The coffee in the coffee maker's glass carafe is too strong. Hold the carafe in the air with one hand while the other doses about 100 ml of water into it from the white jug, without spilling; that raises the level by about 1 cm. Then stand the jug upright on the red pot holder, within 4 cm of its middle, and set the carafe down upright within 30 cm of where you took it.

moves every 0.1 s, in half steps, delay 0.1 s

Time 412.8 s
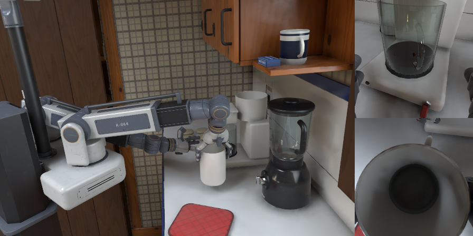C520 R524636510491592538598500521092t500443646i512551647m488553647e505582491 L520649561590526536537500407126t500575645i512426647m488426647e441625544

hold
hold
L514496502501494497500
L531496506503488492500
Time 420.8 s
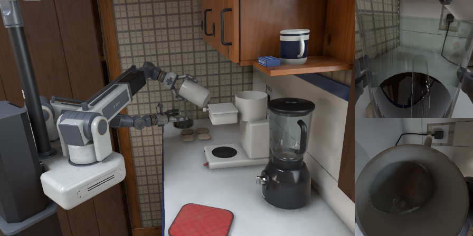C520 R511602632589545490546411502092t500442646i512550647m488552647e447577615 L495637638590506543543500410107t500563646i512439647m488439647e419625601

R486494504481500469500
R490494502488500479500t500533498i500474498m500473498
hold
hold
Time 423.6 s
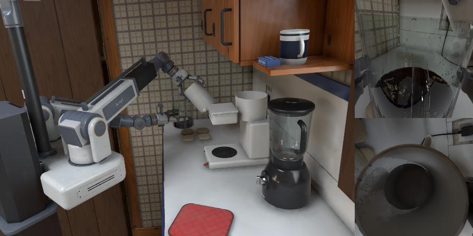C520 R518604628569573501572432487092t500442645i512550647m488552647e463565606 L495637638590506543543500410107t500563646i512439647m488439647e419625601

hold
hold
hold
hold
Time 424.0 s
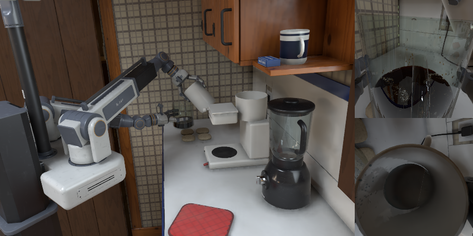C520 R518604628569573501572432487092t500442645i512550647m488552647e463565606 L495637638590506543543500410107t500563646i512439647m488439647e419625601

hold
hold
hold
hold
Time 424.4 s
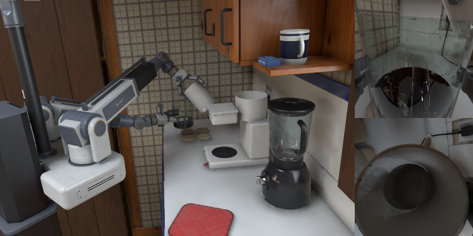C520 R518604628569573501572432487092t500442645i512550647m488552647e463565606 L495637638590506543543500410107t500563646i512439647m488439647e419625601

hold
hold
hold
hold
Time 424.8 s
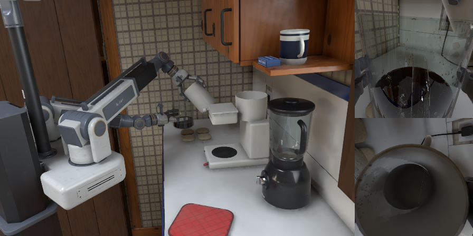C520 R518604628569573501572432487092t500442645i512550647m488552647e463565606 L495637638590506543543500410107t500563646i512439647m488439647e419625601

hold
hold
hold
hold
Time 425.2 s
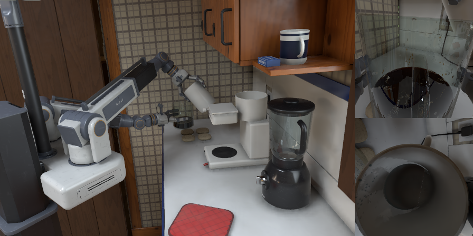C520 R518604628569573501572432487092t500442645i512550647m488552647e463565606 L495637638590506543543500410107t500563646i512439647m488439647e419625601

hold
hold
hold
hold
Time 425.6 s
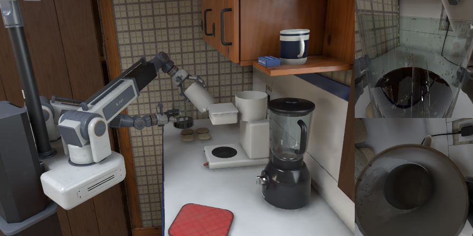C520 R518604628569573501572432487092t500442645i512550647m488552647e463565606 L495637638590506543543500410107t500563646i512439647m488439647e419625601

hold
hold
hold
hold
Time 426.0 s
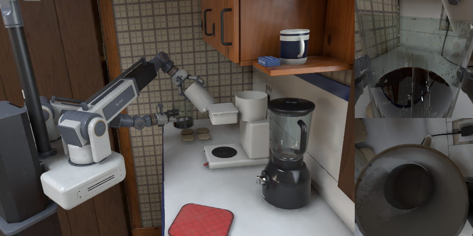C520 R518604628569573501572432487092t500442645i512550647m488552647e463565606 L495637638590506543543500410107t500563646i512439647m488439647e419625601

hold
hold
hold
hold
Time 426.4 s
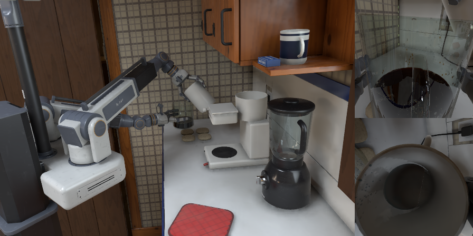C520 R518604628569573501572432487092t500442645i512550647m488552647e463565606 L495637638590506543543500410107t500563646i512439647m488439647e419625601

hold
hold
hold
hold
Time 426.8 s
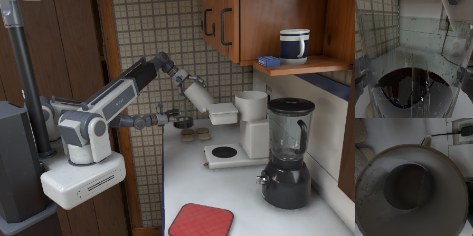C520 R518604628569573501572432487092t500442645i512550647m488552647e463565606 L495637638590506543543500410107t500563646i512439647m488439647e419625601

hold
hold
hold
hold
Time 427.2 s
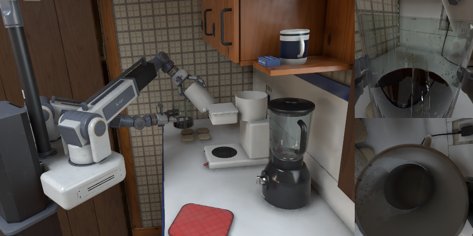C520 R518604628569573501572432487092t500442645i512550647m488552647e463565606 L495637638590506543543500410107t500563646i512439647m488439647e419625601

hold
hold
hold
hold
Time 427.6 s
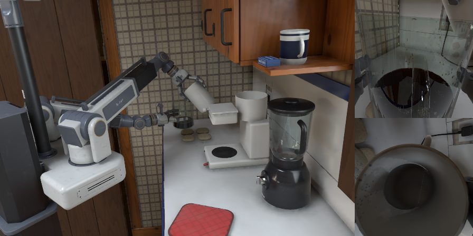C520 R518604628569573501572432487092t500442645i512550647m488552647e463565606 L495637638590506543543500410107t500563646i512439647m488439647e419625601

hold
hold
hold
hold
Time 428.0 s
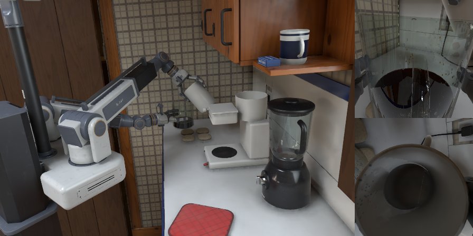C520 R518604628569573501572432487092t500442645i512550647m488552647e463565606 L495637638590506543543500410107t500563646i512439647m488439647e419625601

Lt500471501i500526501m500527501
hold
hold
hold
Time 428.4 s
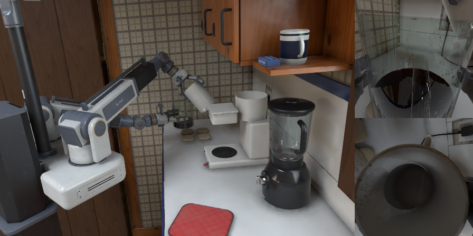C520 R518604628569573501572432487092t500442645i512550647m488552647e463565606 L495637638590506543543500410107t500564646i512440647m488440647e419625601

hold
hold
hold
hold
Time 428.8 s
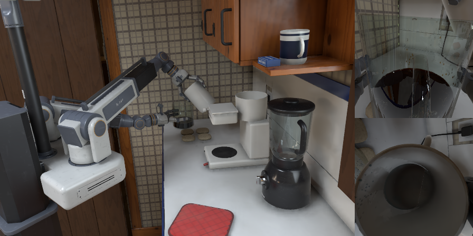C520 R518604628569573501572432487092t500442645i512550647m488552647e463565606 L495637638590506543543500410107t500564646i512440647m488440647e419625601

hold
hold
hold
hold
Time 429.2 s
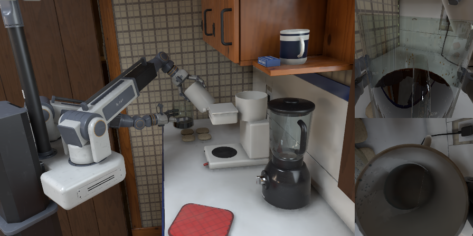C520 R518604628569573501572432487092t500442645i512550647m488552647e463565606 L495637638590506543543500410107t500564646i512440647m488440647e419625601

hold
hold
hold
hold
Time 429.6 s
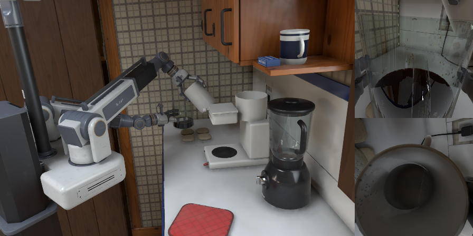C520 R518604628569573501572432487092t500442645i512550647m488552647e463565606 L495637638590506543543500410107t500564646i512440647m488440647e419625601

hold
hold
R492490493501498502500 L497494497
R485484487502496504500
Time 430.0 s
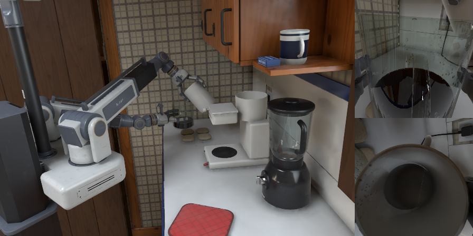C520 R518604628569573501572432487092t500442645i512550647m488552647e463565606 L495637638590506543543500410107t500564646i512440647m488440647e419625601

R480478481502496505500 L494494496
R478474475502494510500
R469468461503492516500 L495494494499498498500
R461462448506490522500 L495492489
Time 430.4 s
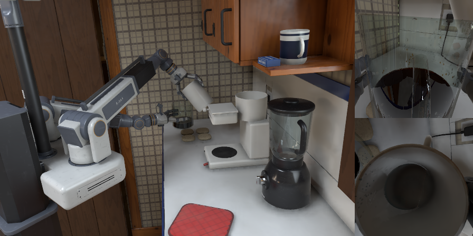C520 R515601625565576505576436488092t500442645i512550647m488552647e462561601 L495637638590506543543500410107t500564646i512440647m488440647e419625601

R453462431507488525500 L495490480502498499500
R454464420509486529500 L499486474502498499500
R459474411509486533500 L504484465500496500500
R465484404510488535500 L508484459
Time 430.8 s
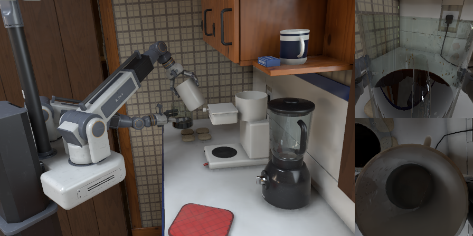C520 R506595612549586514587451492092t500442645i512550647m488552647e462552585 L495636634589505544545500410107t500564646i512440647m488440647e418624597

R472494396510490535500 L511484451500498500500
R479502391509492533500 L515484447
R488510387510494531500 L518488443502498499500
R496514385508496527500 L519492441
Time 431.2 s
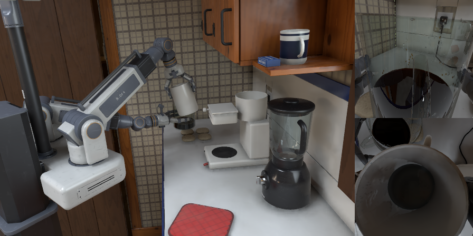C520 R499594592525594524597475497092t500442645i512550647m488552647e467548563 L497634625589506546546500411107t500564646i512440647m488440647e420622589

R505518386506498523500 L521496440500498500500
R510520388505500520500 L523500441499498498500
R513520389503502516500 L525506444
R515520390501504513500 L523508445
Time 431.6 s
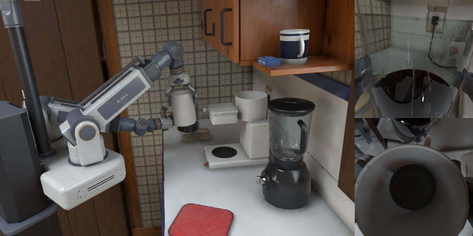C520 R500598568508595530600493498092t500442645i512550647m488552647e475552541 L502634613588505548548500412107t500564646i512440647m488440647e425622579

R521520392502504508500 L522512448500498500500
R523520391501504506500 L524514452
R523518391500506504500 L526516455500498500500
R521518392498508501500 L527518457
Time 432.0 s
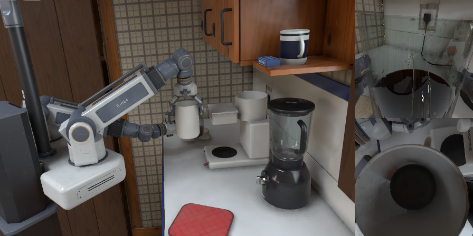C520 R504603546502595532600500495092t500442645i512550647m488552647e481556522 L508638602587505549549500413107t500564646i512440647m488440647e431625571

R519520392497508499500 L527518459500498500500
R517522393497506497500 L528518461
R514524392497508497500 L532514463
R510524392498508496500 L533512465499498498500
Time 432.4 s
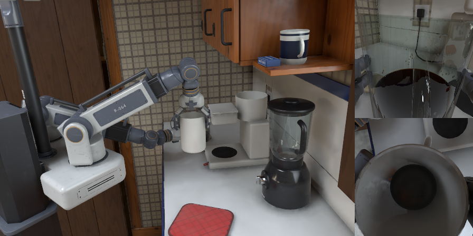C520 R508609523503595532600500490092t500442645i512550647m488552647e484560505 L514642594586505550550500414107t500564646i512440647m488440647e438630563

R505528392498510496500 L533506467
R500534394498510496500 L536504468500498500500
R496538396501510497500 L539498469500498500500
R494542400502510499500 L539496471
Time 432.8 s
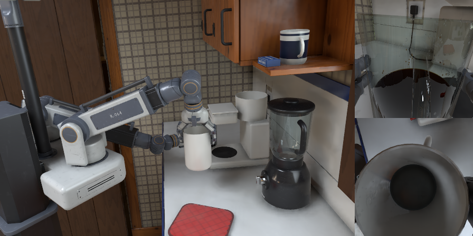C520 R510616501507595531599498484092t500442645i512550647m488552647e483566488 L522645587586505552552500414107t500564646i512440647m488440647e446633557

R490546401503512501500 L540492468500498500500
R486550403503512501500 L540490468
R485552406504512500500 L542488467499498498500
R487554409504512500500 L540492466
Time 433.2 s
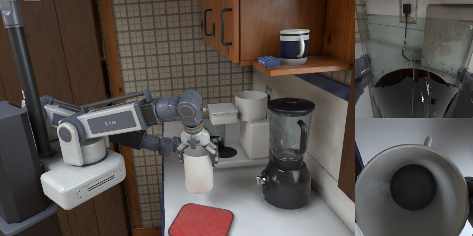C520 R509627480510594534597499476092t500442645i512550647m488552647e481575471 L531645580585506553553500415107t500564646i512440647m488440647e455633550

R490548421503512501500 L536496468
R495540436500512500500 L530500473502500499500
R495526456500510500500 L520500482
R497516470 L512500488
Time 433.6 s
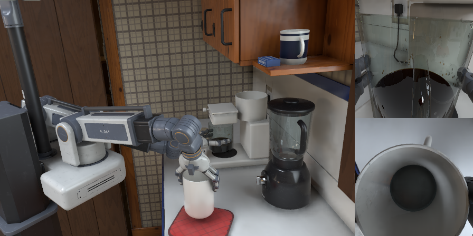C520 R508638463512593536595500468092t500442645i512550647m488552647e480584456 L539645574584505554554500416107t500564646i512440647m488440647e463633544

R498508481500504500500 L507500492
R499502487 L504498494
R498498495 L501498497500498500500
R497496499498500501500
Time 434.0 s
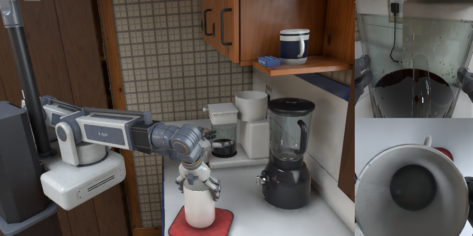C520 R508641458514592536593500464092t500442645i512550647m488552647e479586452 L541646572584505554554500416107t500564646i512440647m488440647e466634542

hold
hold
hold
hold
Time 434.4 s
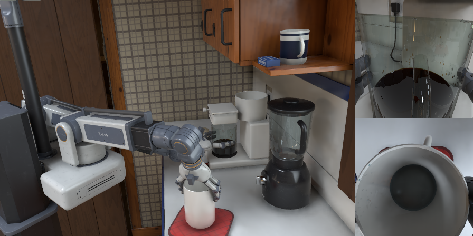C520 R508641458513593535593500464092t500442645i512550647m488552647e480586452 L542646572584505554554500416107t500564646i512440647m488440647e466635542

R497494503 L496494502
hold
hold
hold
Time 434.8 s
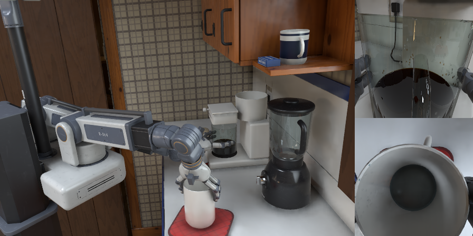C520 R508641459513593535593500464092t500442645i512550647m488552647e480586453 L541646572584505554554500416107t500564646i512440647m488440647e466634542

R498496501
R498500501
R496504502
R496506500
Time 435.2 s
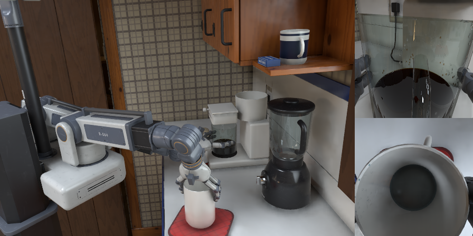C520 R508642459513593535593500464092t500442645i512550647m488552647e480587453 L541646572584505554554500416107t500564646i512440647m488440647e466634542

R496508500
R497506499
R498506501
R498506501
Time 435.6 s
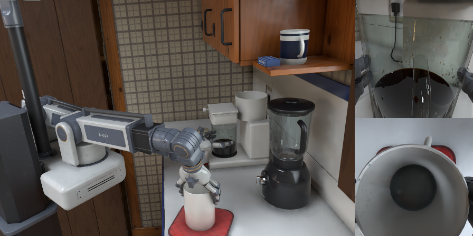C520 R508644459513593535593500464092t500442645i512550647m488552647e480589453 L541646572584505554554500416107t500564646i512440647m488440647e466634542

R497492499
R497492499
hold
hold
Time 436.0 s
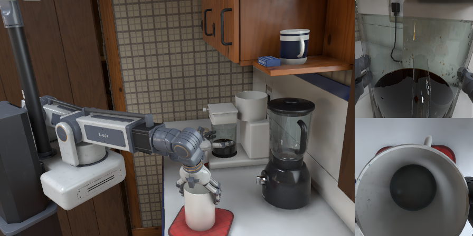C520 R508644459513593535593500464092t500442645i512550647m488552647e480589452 L541646572584505554554500416107t500564646i512440647m488440647e466635542

hold
hold
R498498501t500520501i500484500m500483500
Rt500503500i500497500m500497500
